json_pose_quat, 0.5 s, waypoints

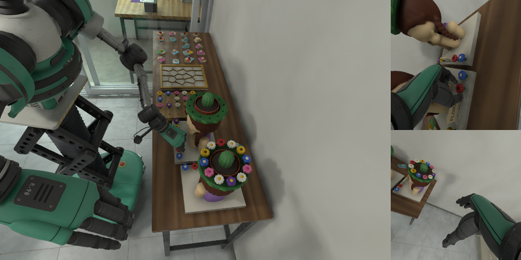R 368 -462 454, 0 0 -100, 100 0 0, 96, tips 15 -12 123, 21 106 124, 4 106 125, -13 107 122, -28 104 102. L 476 -44 53, 18 29 -94, -86 52 -1, 15, tips 15 -27 124, 15 -69 125, 7 -45 63, -10 -43 56, -22 -42 51. Base. Camera 510 -557 814, 4 63 -77, 99 6 10
{"right": {"position": [0.368, -0.462, 0.454], "rotation": [0.001, -0.707, -0.707, 0.000], "gripper": 0.096, "thumb": [0.015, -0.012, 0.123], "index": [0.021, 0.106, 0.124], "middle": [0.004, 0.106, 0.125], "ring": [-0.013, 0.107, 0.122], "little": [-0.028, 0.104, 0.102]}, "left": {"position": [0.476, -0.044, 0.053], "rotation": [0.150, -0.484, 0.858, 0.082], "gripper": 0.015, "thumb": [0.015, -0.027, 0.124], "index": [0.015, -0.069, 0.125], "middle": [0.007, -0.045, 0.063], "ring": [-0.010, -0.043, 0.056], "little": [-0.022, -0.042, 0.051]}, "base": [0.000, 0.000, 0.000]}

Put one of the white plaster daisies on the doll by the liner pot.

{"right": {"position": [0.367, -0.461, 0.454]}, "left": {"position": [0.412, 0.037, 0.105], "rotation": [0.152, -0.453, 0.875, 0.077], "gripper": 0.021, "thumb": [0.015, -0.022, 0.124], "index": [0.015, -0.072, 0.125], "middle": [0.007, -0.044, 0.073], "ring": [-0.010, -0.041, 0.062], "little": [-0.021, -0.040, 0.058]}}
